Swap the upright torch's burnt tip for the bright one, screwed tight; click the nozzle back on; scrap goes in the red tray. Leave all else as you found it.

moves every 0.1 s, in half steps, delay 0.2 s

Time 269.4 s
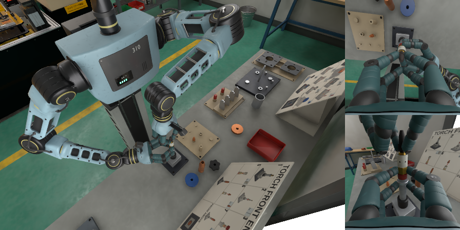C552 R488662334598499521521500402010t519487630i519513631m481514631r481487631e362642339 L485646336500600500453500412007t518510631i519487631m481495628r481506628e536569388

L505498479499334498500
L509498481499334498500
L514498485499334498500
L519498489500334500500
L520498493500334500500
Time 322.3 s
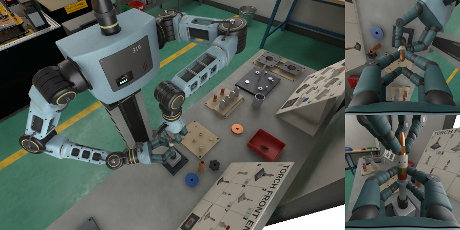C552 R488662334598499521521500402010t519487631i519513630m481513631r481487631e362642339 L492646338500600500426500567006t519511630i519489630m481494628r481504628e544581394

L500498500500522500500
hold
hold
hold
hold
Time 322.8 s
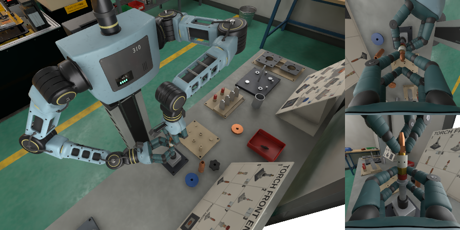C552 R488662334598499520520501402010t519487631i519513630m481513631r481487631e362642339 L493646337500600500439500579006t519511630i519489630m481494628r481504628e544581393

hold
R498498501500500500500
Li501539471
Li501539471
Ri500463474 Li501539471
R498498501500500500500 Li501539470
Li501539470
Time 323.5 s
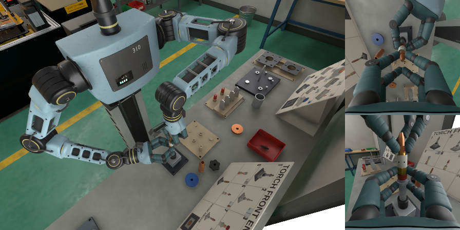C552 R488662334598499520520501402010t519486631i519512630m481513631r481487631e362642340 L493646337500600500439500579006t519511630i519489630m481494628r481504628e544581393

Li501539470
Li501539470
Rt500519491i500472484m500469481r500532478 Lt499481490i501530481m500524484r500476484
Rt500506498i500491497m500490496r500511496 Lt500494498i500510496m500507496r500493496
Rt500499500i500501500m500501500r500499500 Lt500501500i500499500m500499500r500501500
Rt500497500i500503500m500503500r500497500 Lt500504500i500497500m500497500r500503500
Rt500495500i500505500m500505500r500496500 Lt500506500i500495500m500494500r500506500
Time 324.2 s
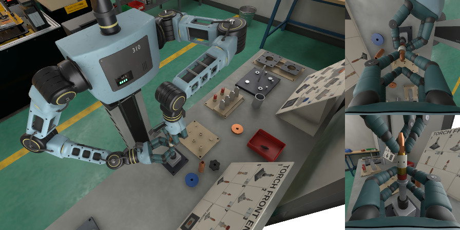C552 R488662334598498520520501402012t519485631i519513630m481515631r481485631e362642340 L493646338500600500439500580009t519512630i519487631m481493628r481505628e544581393

R500500503t500487499i500515500m500514499r500487499 L500500503500502500500t499510500i500491499m500490501r500512501
Rm500512500r500487500 Lt499507501i500492500m500489502r500513502
Rt500493500i500509500r500491500 Li500495500m500491502r500511502
Rm500503500r500497500 Li500499501
Lm500497501r500504501
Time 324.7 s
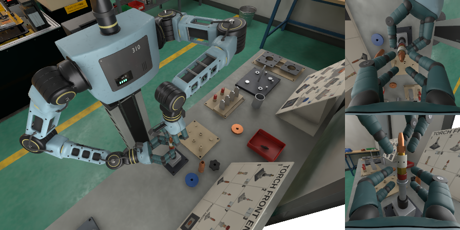C552 R488662334598498520520501402039t519472631i519527631m481527631r481472631e362642339 L493646338500600501440499580028t518522631i519478631m481482630r481518630e544581393

R494498502498500501500 L500494503t500507500i500493500m500491501r500509501
R476498497497498502500 L500472503t500509500i500491500m500490501r500510501
R455498492 L501448502499492498500m500491500
R438496487 L514424500499462498500r500505500
R423494483 L535418495500426500500
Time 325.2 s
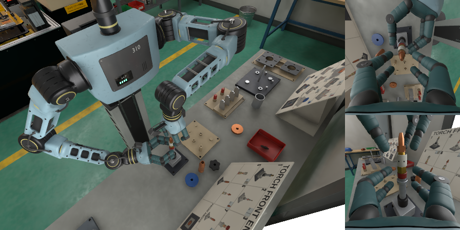C552 R486662334598500521521501402039t519472631i519528631m481528631r481472631e360640339 L493643337500600500440500580043t518529631i519471631m481471631r481529631e544580394

R402490478 L572436481500394500500
R387486474e437432542 L602466468500374500500
R377484471e436426547 L619502458500360500500
R377482471e444426549 L617536455500356500500
R395484476e458438541 L589582463499364498500
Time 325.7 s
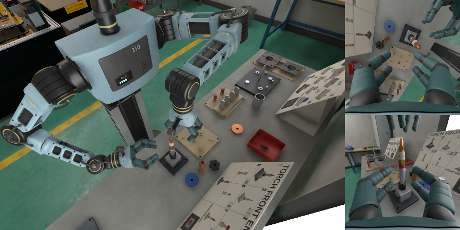C552 R467661329598500521521500402039t519472631i519528631m481528631r481472631e349629345 L506633333500600500404499527045t518531631i519469631m481469631r481531631e546575398

R417488482 L557620473499376498500
R449492489 L526648484498394497500
L504652492499412498500
L496630498499432498500
L493600500499450498500
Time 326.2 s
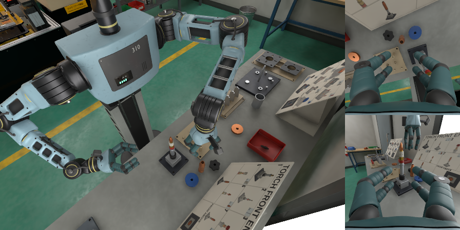C552 R452659325598500521521500402039t519472631i519528631m481528631r481472631e343620350 L517654327500600501414500449045t518531631i519469631m481469631r481531631e546584396

L496564501499470498500
L497536502497484500500
hold
hold
L500502503
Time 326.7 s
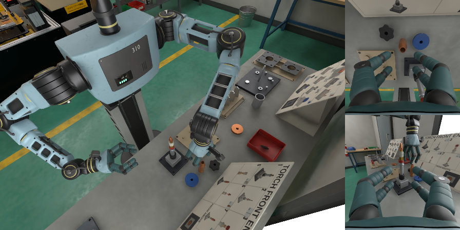C552 R451659325598500521521500402039t519472631i519528631m481528631r481472631e343620351 L516667327500600500428500431045t518531631i519469631m481469631r481531631e545590394

hold
L500500503500500500500
hold
R500498503
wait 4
L501498502
hold
hold
hold
L501520504
L501540504e494516492
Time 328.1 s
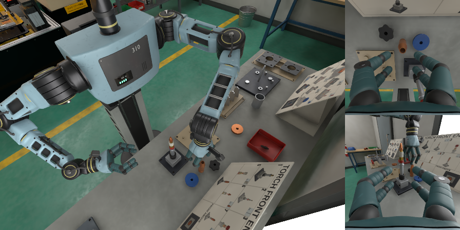C552 R451659325598500521521500402039t519472631i519528631m481528631r481472631e343620351 L517668326500600500428500431045t518531631i519469631m481469631r481531631e545590394

L501566504e491524491
L500578503t500495500i500505500m500505500r500495500e487534485
L500574503
L500560503t500490500i500510500m500510500r500490500
L501536504t500488500i500512500m500512500r500488500
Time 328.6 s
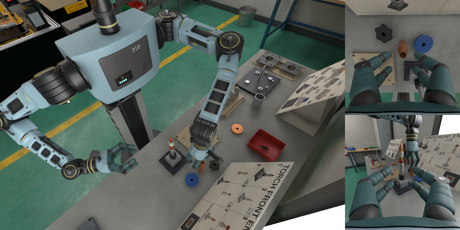C552 R451659325598500521521500402039t519472631i519528631m481528631r481472631e343620351 L517677326500600501428500431042t518528631i519471631m481471631r481529631e543595392

L500518503t500488500i500512500m500512500r500488500
Lt500499500i500503500m500503500r500497500
Lt500493497i500512495m500510496r500489496
Lt500482490i500528485m500524486r500475486
Lt500472484i500540474m500536475r500463475
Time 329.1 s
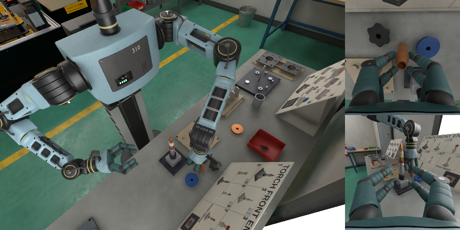C552 R451659325598500521521500402039t519472631i519528631m481528631r481472631e343620351 L516683326500600500428500431023t518519632i519480632m481483631r481517631e543597392

Lm500528480r500472480
Lt500472486i500541473m500526483r500474482
Lt501478490i500535480m500519489r500481488
L500496503t501483494i500527487m500512495r500488494
L500484503t500488496i500521491m500506498r500494497
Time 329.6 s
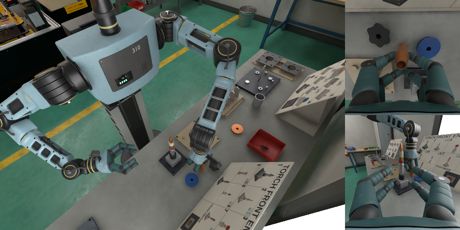C552 R451659325598500521521500402039t519472631i519528631m481528631r481472631e343620351 L517683327500600500428500431018t518516629i519482630m481495625r481505626e543597392

L500468503t500487496
L500440503r500493497
L500412503
L500378503t500484494i500523490m500509495r500491495
L500352503t500481492i500527487m500513493r500487493
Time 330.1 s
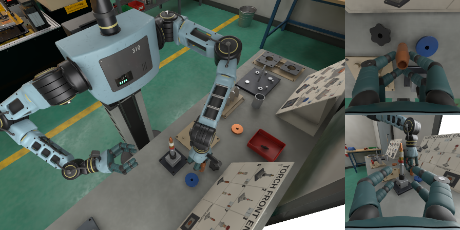C552 R451659325598500521521500402039t519472631i519528631m481528631r481472631e343620351 L517678327500600500428500431019t519517630i519482630m481494627r481506627e544594393

L500336503t500479490i500531484m500517490r500483490
L500328503t500476489i500535481m500520488r500480487
L500324503t500474487i500538477m500523485r500476484
L493324507t500472485i500541472m500526481r500473480
L470334516
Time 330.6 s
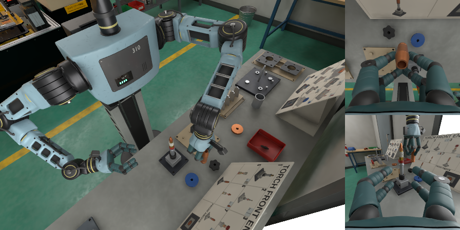C552 R451659325598500521521500402039t519472631i519528631m481528631r481472631e343620351 L517650326500600499428500431018t519516630i519482631m481495626r481505626e546580397

L441352527e481428504
L401392540e475438496
L372434550e471450486
L361470556
L367494554
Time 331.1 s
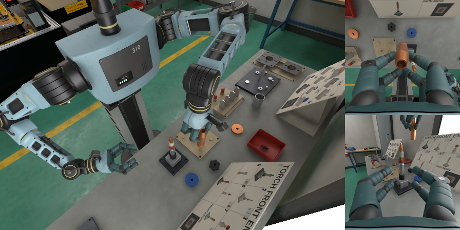C552 R451659325598500521521500402039t519472631i519528631m481528631r481472631e343620351 L507622330500600499428500431018t519516630i519482631m481495626r481505626e543567398

L399516541
L436532527
L467532516
L487522509
L495512506
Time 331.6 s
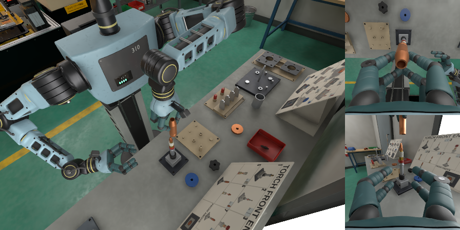C552 R451659325598500521521500402039t519472631i519528631m481528631r481472631e343620351 L487623338500600500428500431018t519516630i519482631m481495626r481505626e539565394

hold
hold
hold
L500498503
hold
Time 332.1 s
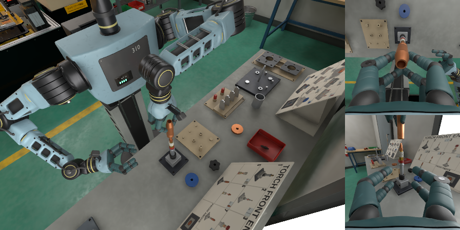C552 R451659325598500521521500402039t519472631i519528631m481528631r481472631e343620351 L486625338500600500428500431018t519516630i519482631m481495626r481505626e539566393

hold
L498518504499500496500
L495538503
L495560503499500496500
L497570502499500496500
L498578504
L499578506
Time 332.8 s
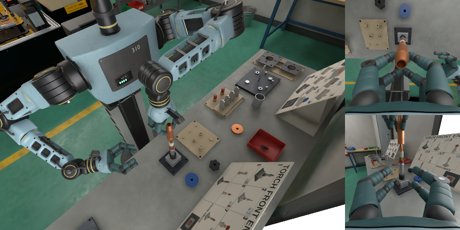C552 R451659325598500521521500402039t519472631i519528631m481528631r481472631e343620351 L485632338502600500428502431017t519516630i519482631m481495626r481505626e538568392

L499574506
L501568504
L500554503
L500540503
L500528503
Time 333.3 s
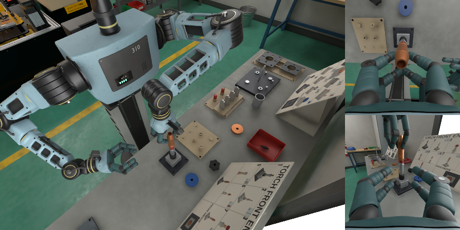C552 R451659325598500521521500402039t519472631i519528631m481528631r481472631e343620351 L485647338503600500428502431017t519516630i519482631m481495626r481505626e538574389

L500522503
L500514503
Lt500474486i501542471
L500502503
L500496503
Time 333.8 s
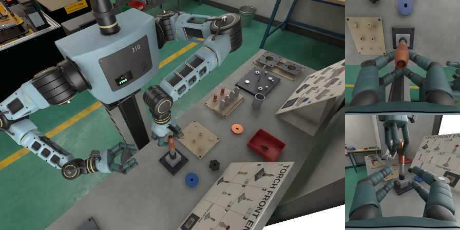C552 R451659325598500521521500402039t519472631i519528631m481528631r481472631e343620351 L485650338503600500428502431017t519515630i519482631m481495626r481505626e538576388

L500494503
L500492503
L500492503
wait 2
L500498503
hold
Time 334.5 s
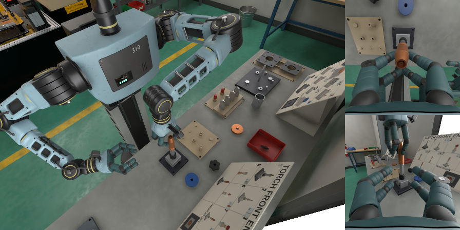C552 R451659325598500521521500402039t519472631i519528631m481528631r481472631e343620351 L485650338503600500428502431017t519516630i519482631m481495626r481505626e538576388

hold
hold
L500498503
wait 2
Lt500474487i501542471r500474481
Lt500481492i501532482m500519488r500481487
Lt500494498i500510496m500506497r500494497
Lt500501500i500499500m500499500r500501500
Lt500503500i500497500m500497500r500503500
Lt500505500i500495500m500493501r500506501
Lt500517500i500485500m500480503r500521503
Lt500514501m500478504r500522504
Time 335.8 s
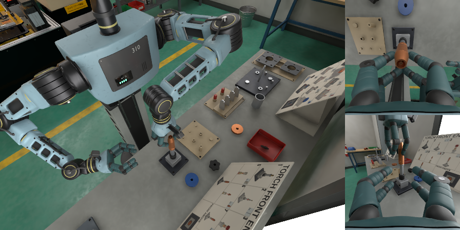C552 R451659325598500521521500402039t519472631i519528631m481528631r481472631e343620351 L485650338503600500428502431025t519519630i519478631m481492627r481508627e538576388

Li500492500m500482503r500519503
Lm500489502
Lm500494501r500506501
L500494503
L500470503r500502500
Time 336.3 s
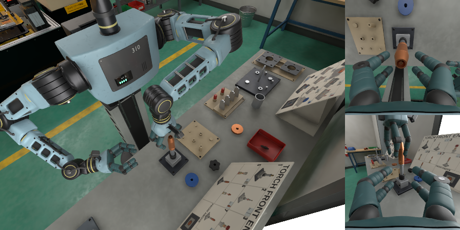C552 R451659325598500521521500402039t519472631i519528631m481528631r481472631e343620351 L485650338503600500428502431050t519533631i519467631m481469631r481531631e538576388

L500440503
L499408506m500499500
L502384510
L511368519
L517364525
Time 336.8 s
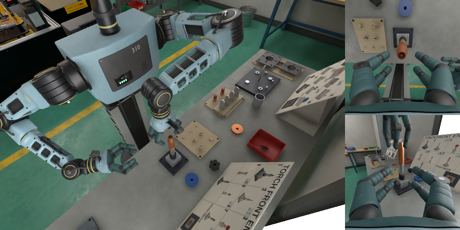C552 R451659325598500521521500402039t519472631i519528631m481528631r481472631e343620351 L485638338503600500428502431050t519533631i519467631m481467631r481533631e538571391

L521382527
L519408523
L511440516
L507466510
hold
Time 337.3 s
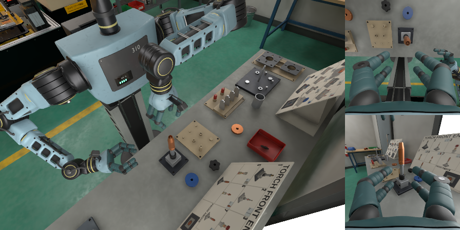C552 R451659325598500521521500402039t519472631i519528631m481528631r481472631e343620351 L488618342503600499428502431050t519533631i519467631m481467631r481533631e540563397

hold
hold
hold
hold
hold
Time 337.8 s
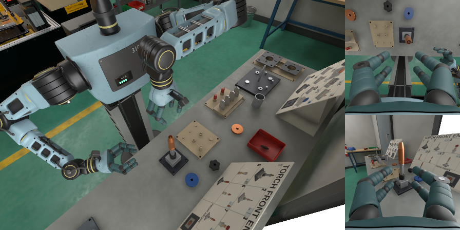C552 R451659325598500521521500402039t519472631i519528631m481528631r481472631e343620351 L489616342503600500428502431050t519533631i519467631m481467631r481533631e540562398

hold
hold
hold
hold
hold
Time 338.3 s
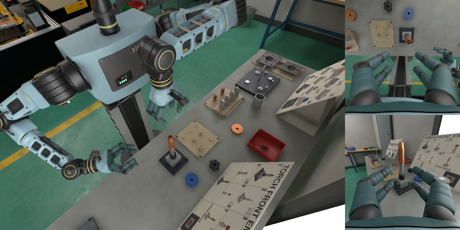C552 R451659325598500521521500402039t519472631i519528631m481528631r481472631e343620351 L489616342503600500428502431050t519533631i519467631m481467631r481533631e540562398

done
